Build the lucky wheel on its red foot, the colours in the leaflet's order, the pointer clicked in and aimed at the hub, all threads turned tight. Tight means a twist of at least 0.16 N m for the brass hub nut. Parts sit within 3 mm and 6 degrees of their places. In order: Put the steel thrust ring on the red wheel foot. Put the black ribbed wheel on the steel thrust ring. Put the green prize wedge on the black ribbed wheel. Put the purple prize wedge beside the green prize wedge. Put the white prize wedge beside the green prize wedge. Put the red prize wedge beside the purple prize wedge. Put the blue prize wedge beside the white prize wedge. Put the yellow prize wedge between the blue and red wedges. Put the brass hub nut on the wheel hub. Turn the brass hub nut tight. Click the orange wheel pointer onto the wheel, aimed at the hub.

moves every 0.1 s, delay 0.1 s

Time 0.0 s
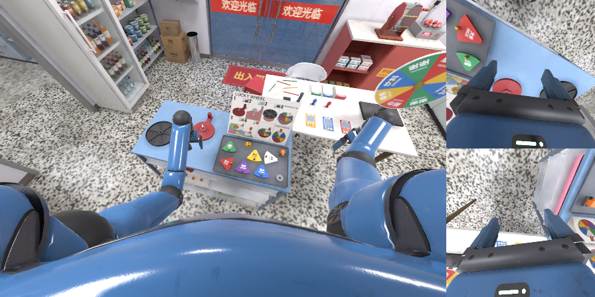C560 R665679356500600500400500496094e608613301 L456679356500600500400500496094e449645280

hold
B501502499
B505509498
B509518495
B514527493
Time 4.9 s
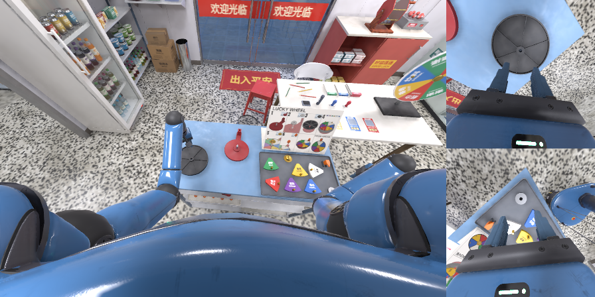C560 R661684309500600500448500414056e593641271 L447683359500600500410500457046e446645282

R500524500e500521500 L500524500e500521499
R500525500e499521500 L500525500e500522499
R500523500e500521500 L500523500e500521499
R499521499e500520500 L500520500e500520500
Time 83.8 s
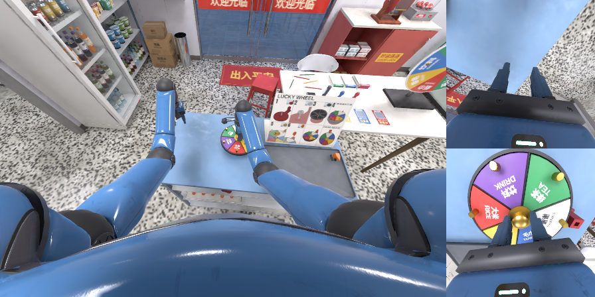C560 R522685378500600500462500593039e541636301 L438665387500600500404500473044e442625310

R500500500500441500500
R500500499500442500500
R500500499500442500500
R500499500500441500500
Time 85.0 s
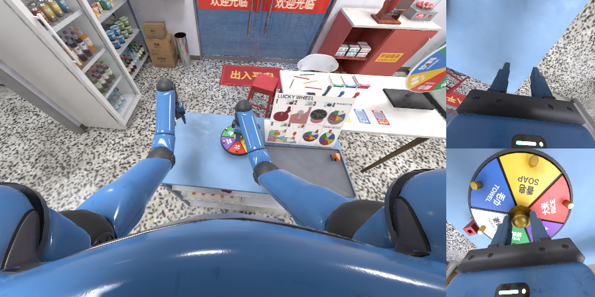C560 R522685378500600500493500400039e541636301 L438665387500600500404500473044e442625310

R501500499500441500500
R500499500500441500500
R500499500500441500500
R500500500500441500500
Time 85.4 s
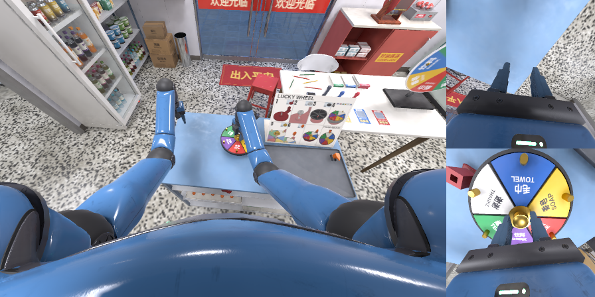C560 R522685378500600500574500432039e541635301 L438665387500600500404500473044e442625310

R500500500500441500500
R500500500501445500500
R500500499501466500500
R500500499500488500500
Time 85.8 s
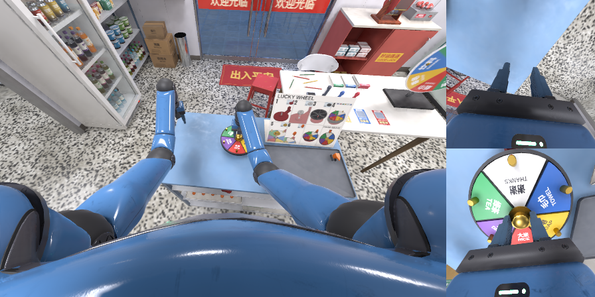C560 R522685378500600500600500499039e541636301 L438665387500600500404500473044e442625310

R500499500
hold
R500499500500501500461
hold
hold
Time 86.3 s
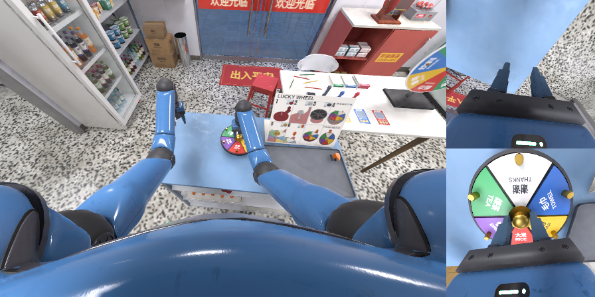C560 R522685378500600500600500501039e541635301 L438665387500600500404500473044e442625310

R500500499
hold
hold
R500500499500504500500
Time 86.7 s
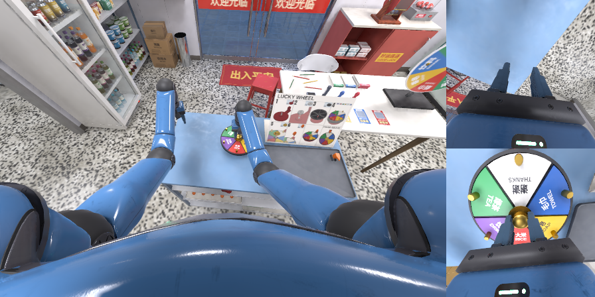C560 R522685378500600500600500501031e541635301 L438665387500600500404500473044e442625310

R500500499500525500500
R500500499500547500500
R500500499500557500500
R500500499500559500500
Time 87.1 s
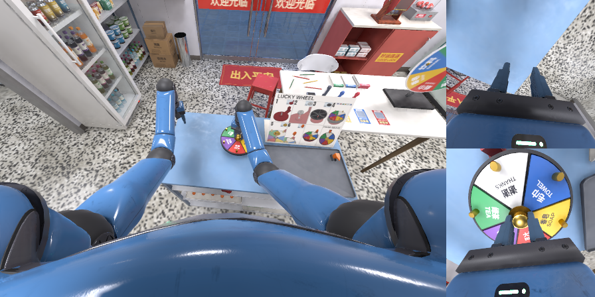C560 R522685378500600500583500445031e541636301 L438665387500600500404500473044e442625310

R500500500500559500500
R500500500500559500500
R499500500500559500500
R499500500500559500500
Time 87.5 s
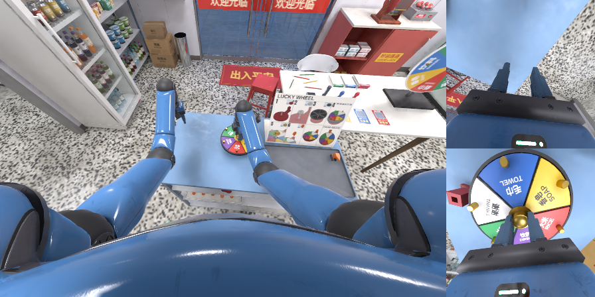C560 R522685378500600500509500400031e541636301 L438664387500600500404500473044e442625310

R499500500500559500500
R500500500500559500500
R500500500500559500500
R500500500500559500500
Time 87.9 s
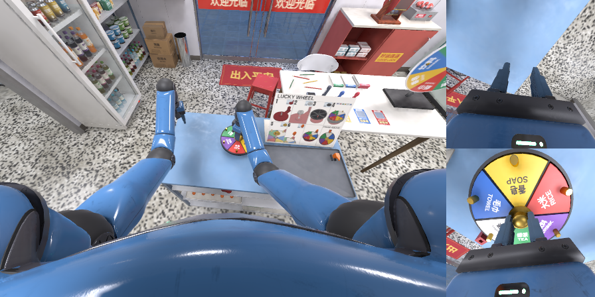C560 R522685378500600500427500431031e541636301 L438664387500600500404500473044e442625310

R500500500500558500500
R500500500500559500500
R500500500500559500500
R500500500500559500500
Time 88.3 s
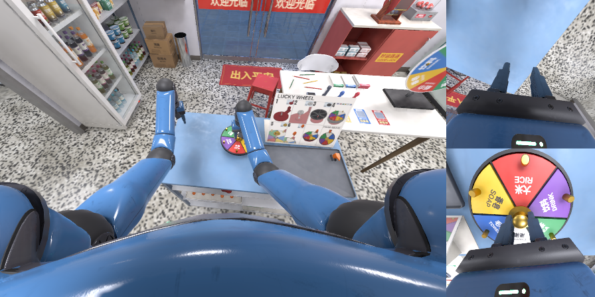C560 R522685378500600500401500513031e541636301 L438664387500600500404500473044e442625310

R500500500500559500500
R500500500500559500500
R500500500500559500500
R500500500500559500500
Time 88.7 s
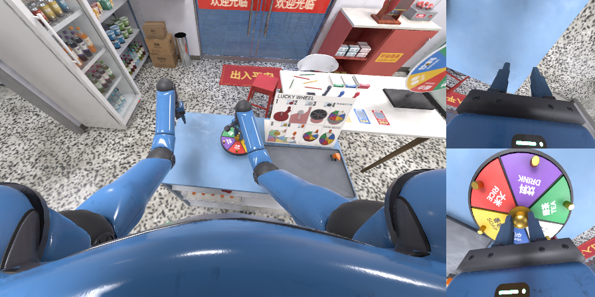C560 R522685378500600500449500586031e541636301 L438664387500600500404500473044e442625310

R500500500500559500500
R500500500500559500500
R500500500500559500500
R500500500500559500500
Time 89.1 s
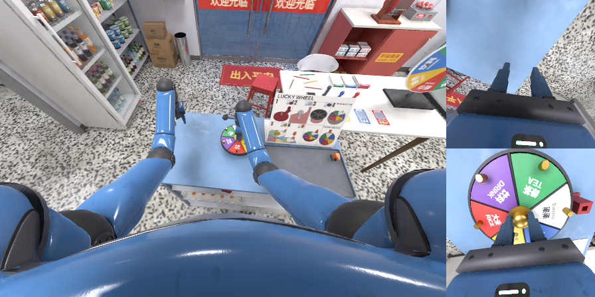C560 R522685378500600500535500594031e541635301 L438664387500600500404500473044e442625310

R500500500500559500500
R500500500500555500500
R500500499500534500500
R500500499500512500500
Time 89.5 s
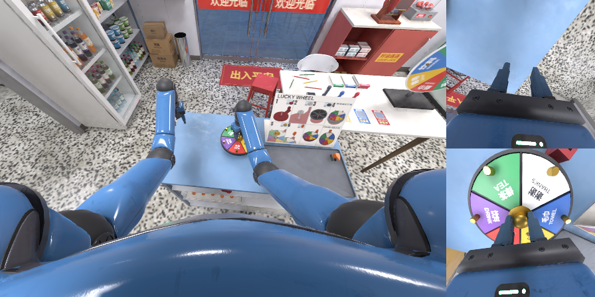C560 R522685378500600500589500546031e541636301 L438665387500600500404500473044e442625310

hold
hold
R500500499500500500510
R500500499500500500508
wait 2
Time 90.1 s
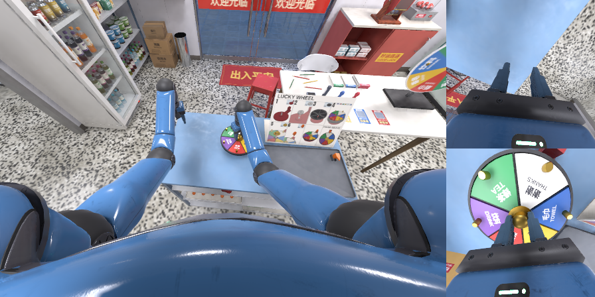C560 R522685378500600500590500544031e541636301 L438665387500600500404500473044e442625310

hold
hold
R500499501500496500500
R500500501500475500500
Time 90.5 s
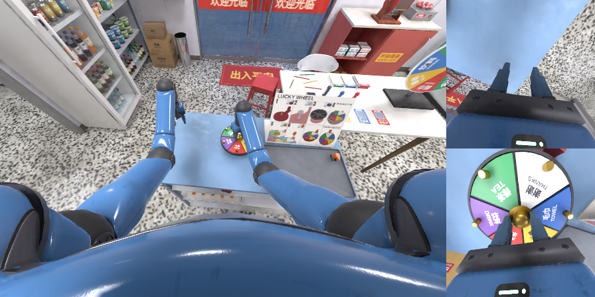C560 R522685378500600500589500546039e541636301 L438664387500600500404500473044e442625310

R500500500500453500500
R500500499500443500500
R500499499500441500500
R500499500500441500500
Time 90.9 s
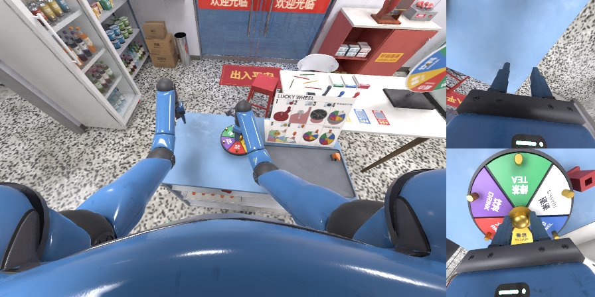C560 R522685378500600500529500596039e541636301 L438665387500600500404500473044e442625310

R500500500500441500500
R500500500500441500500
R500500500500441500500
R500499500500441500500
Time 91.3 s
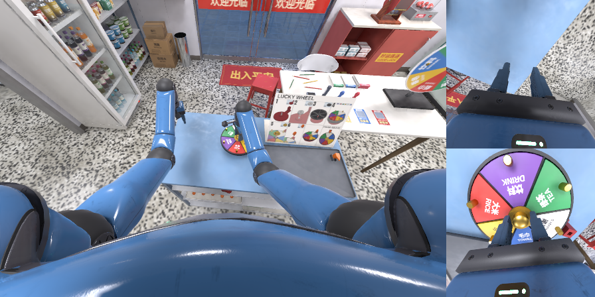C560 R522685378500600500443500582039e541636301 L438665387500600500404500473044e442625310

R500499500500441500500
R500500499500441500500
R501500499500441500500
R501500500500441500500
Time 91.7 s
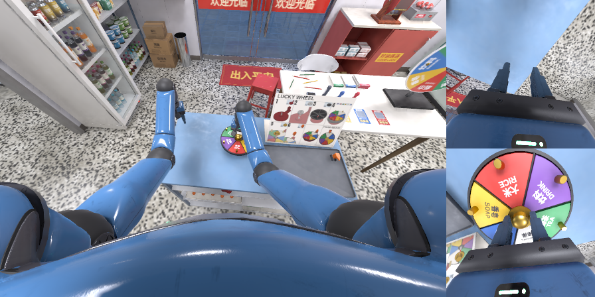C560 R522685378500600500400500507039e541636300 L438665387500600500404500473044e442625310

R500499500500442500500
R499499500500441500500
R500500500500441500500
R500500500500441500500
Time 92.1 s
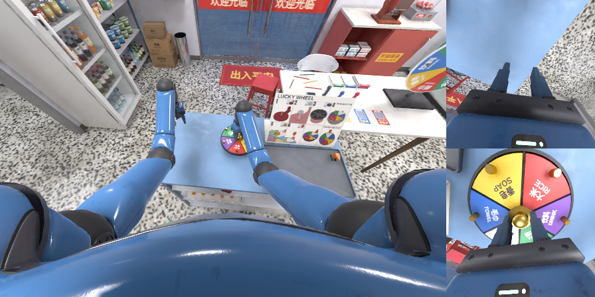C560 R522685378500600500432500426039e541636301 L438665387500600500404500473044e442625310

R500499500500441500500
R500499500500441500500
R500500499500441500500
R500500499501441500500
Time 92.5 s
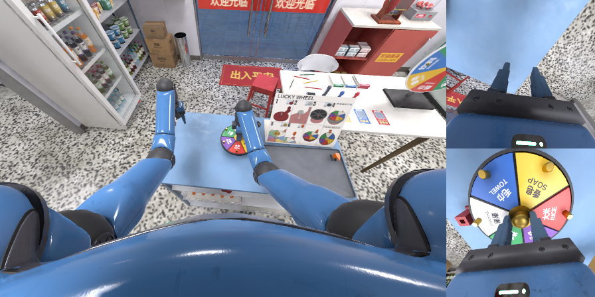C560 R522685378500600500516500401039e541635301 L438665387500600500404500473044e442625310

R500500499501441500500
R500500500500441500500
R500499500500442500500
R500499500500441500500
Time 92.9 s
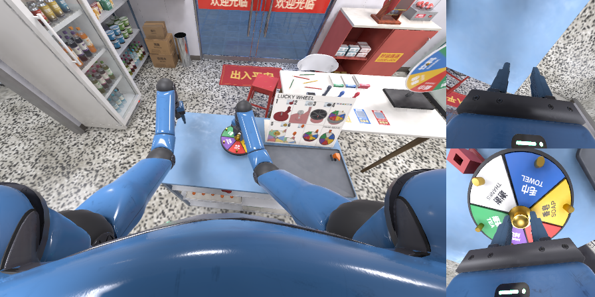C560 R522685378500600500587500451039e541636301 L438664387500600500404500473044e442625310

R500500500500445500500
R500500500500466500500
hold
hold
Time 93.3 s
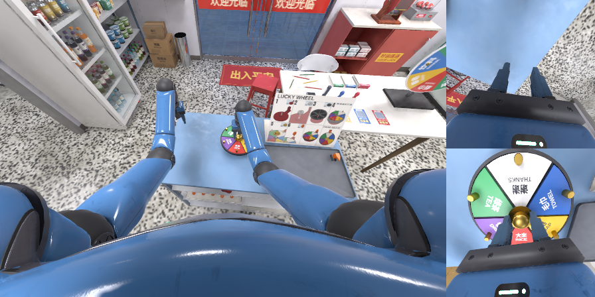C560 R522685378500600500600500501039e541635301 L438665387500600500404500473044e442625310

R500500499500500500500
hold
R500499500500500500461
hold
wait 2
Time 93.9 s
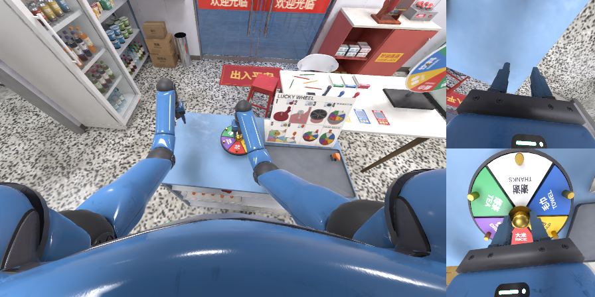C560 R522685378500600499600500501032e541635301 L438665387500600500404500473044e442625310

hold
hold
R500500500501504500500
R500500500501525500500
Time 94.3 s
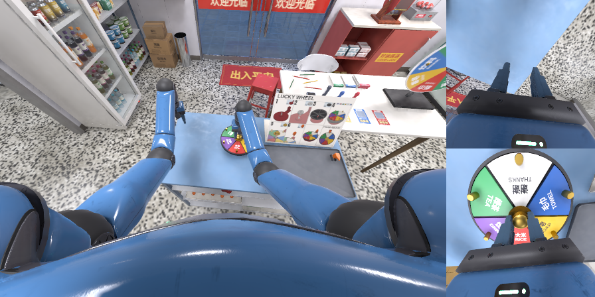C560 R522685378500600500600500499031e541635301 L438665387500600500404500473044e442625310

R500500500500547500500
R500500500500557500500
R500500500500558500500
R500500500500559500500
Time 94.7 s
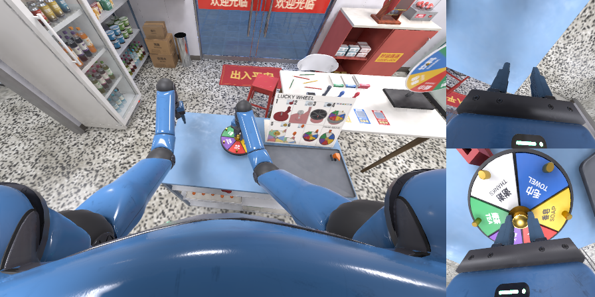C560 R522685378500600500569500428030e541636301 L438664387500600500404500473044e442625310

R500500500500559500500
R500500500500559500500
R500500500500559500500
R500500500500559500500
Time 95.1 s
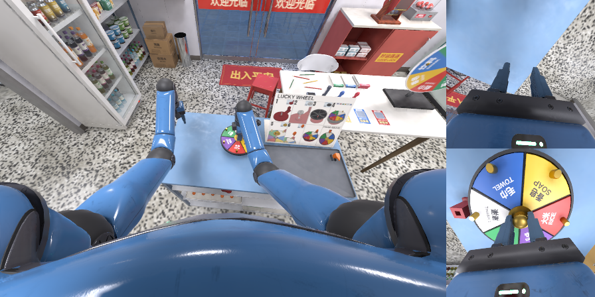C560 R522685378500600500487500401030e541636301 L438664387500600500404500473044e442625310

R500500500500559500500
R500500500500559500500
R500500500500559500500
R500500500500559500500
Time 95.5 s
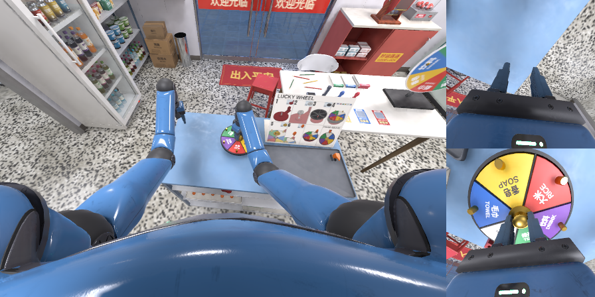C560 R522685378500600500414500448030e541636301 L438664387500600500404500473044e442625310

R500500500500559500500
R500500500500559500500
R500500500500559500500
R500500500500559500500
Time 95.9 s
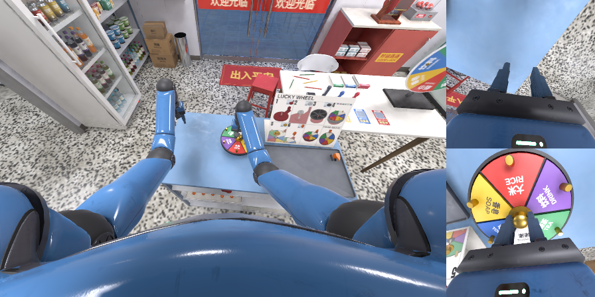C560 R522685378500600500406500535030e541636301 L438664387500600500404500473044e442625310

R500500500500559500500
R500500500500559500500
R500500500500559500500
R500500500500559500500
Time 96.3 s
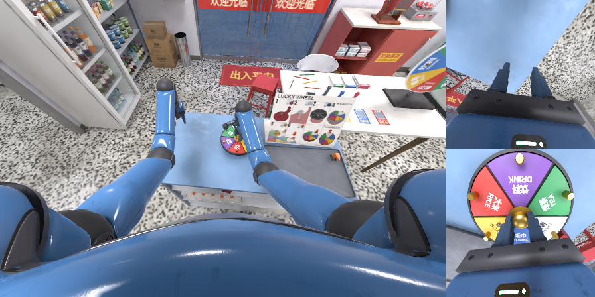C560 R522685378500600500469500595030e541636301 L438664387500600500404500473044e442625310

R500500500500558500500
R500500500500559500500
R500500500500559500500
R500500500500559500500
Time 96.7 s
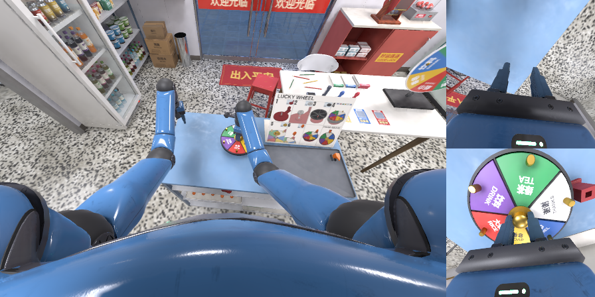C560 R522685378500600500555500584030e541636301 L438664387500600500404500473044e442625310

R500500500500555500500
R500500500500534500500
hold
hold
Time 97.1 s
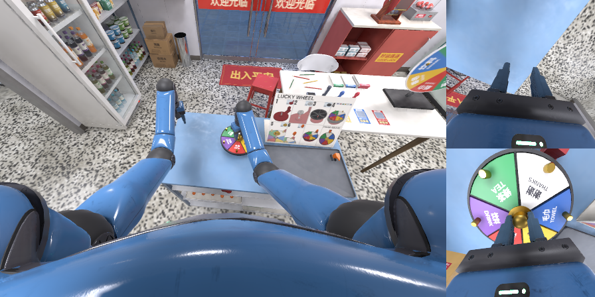C560 R522685378500600500589500545030e541635301 L438664387500600500404500473044e442625310

R500500500500500500500
R500500500500500500510
R500500500500500500509
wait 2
R500500499500496500500
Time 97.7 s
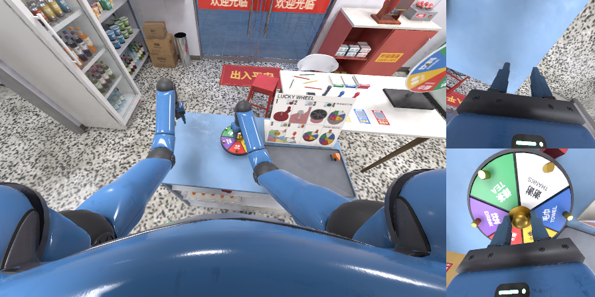C560 R522685378500600500589500545039e541635301 L438665387500600500404500473044e442625310

R500500499500475500500
R500500500500453500500
R500499500500444500500
R500499500500441500500
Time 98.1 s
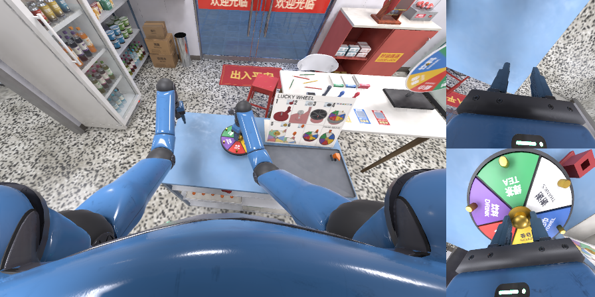C560 R522685378500600500549500587039e541635301 L438664387500600500404500473044e442625310

R500500500500441500500
R500500500500442500500
R500499499500441500500
R500499499500441500500
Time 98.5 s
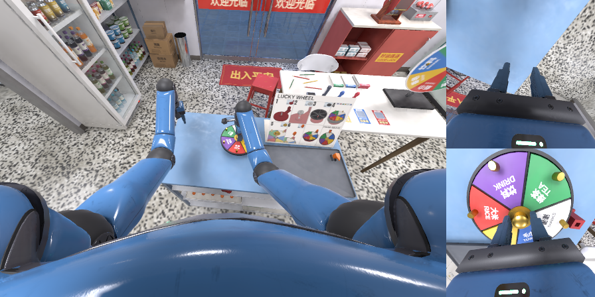C560 R522685378500600500463500593039e541636301 L438665387500600500404500473044e442625310

R500500500500441500500
R500500500500441500500
R500499500500441500500
R500500500500441500500
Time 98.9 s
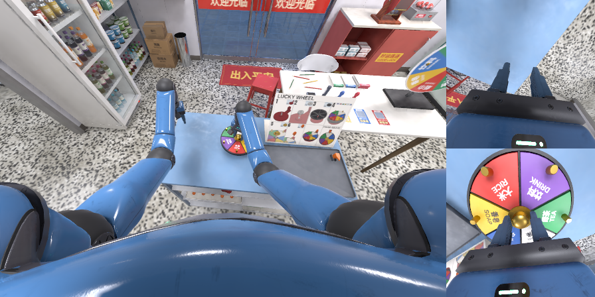C560 R522685378500600500404500528039e541636301 L438665387500600500404500473044e442625310

R500500500500442500500
R500499499500442500500
R500499499500441500500
R500500500500441500500
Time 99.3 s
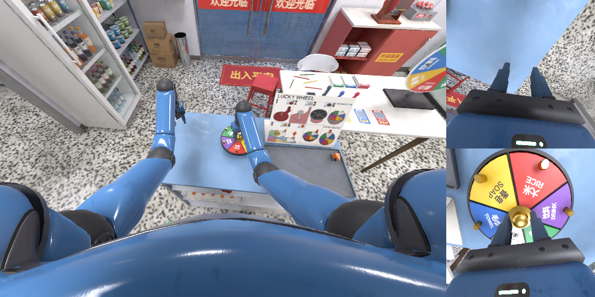C560 R522685378500600500418500443039e541636300 L438665387500600500404500473044e442625310

R500500500500441500500
R500500500500441500500
R500500500500442500500
R500499500501441500500
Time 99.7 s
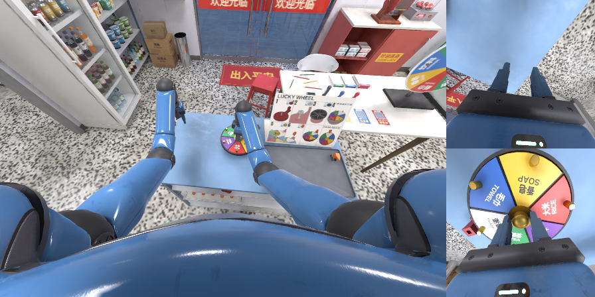C560 R522686378500600500493500400039e541635301 L438665387500600500404500473044e442625310

R501499499501441500500
R501500499500441499500
R500500500500441499500
R499499500500442500500
